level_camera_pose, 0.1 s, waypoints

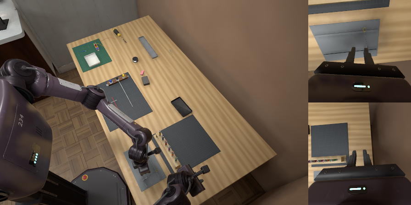R 150 895 201, 47 85 26, 49 0 -87, 20. L -95 1038 284, 6 100 -4, 31 -5 -95, 26. Base. Camera 1905, -4 83 55, 100 5 0
R537724300547585526549500413020 L476759321506600496531495405026 B500500500

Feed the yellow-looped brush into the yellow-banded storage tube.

R537724300547584526549500413020 L477762313500600500545500411026 B501500500
